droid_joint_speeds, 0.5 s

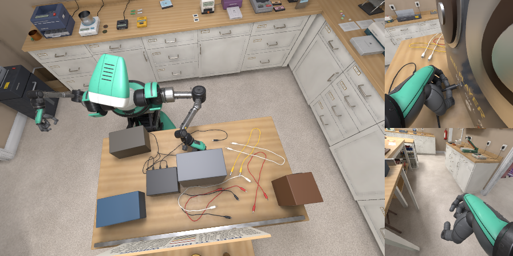R joints 145 140 -64 131 107 -99 38, 252 -459 140, 29 39 -87, 82 -57 2, 17, tips 17 25 106, 17 69 107, 6 44 74, -10 40 66, -22 39 60. L joints 127 89 -100 120 48 -93 127, 540 471 28, 50 -1 -86, -1 -100 1, 1, tips 17 -35 105, 19 -57 107, 7 -45 62, -10 -42 56, -22 -41 51. Torso joints 104. Base. Camera 835 443 1110, -43 0 -90, 11 99 -5

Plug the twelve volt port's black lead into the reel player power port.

[0.00, 0.00, 0.00, 0.00, 0.00, 0.00, 0.00, 0.83, 0.000, 0.000, 0.000, 0.000, 0.000, 0.000, 0.000, 0.000, 0.000, 0.000, 0.000, 0.000, 0.000, 0.000, 0.000, 0.00, 0.01, 0.01, 0.01, 0.00, 0.00, 0.00, 1.00, 0.002, -0.020, -0.012, 0.004, 0.017, -0.013, 0.000, 0.000, 0.000, 0.001, -0.002, -0.002, 0.000, 0.000, 0.000, 0.000, 0.000, 0.000, 0.002]
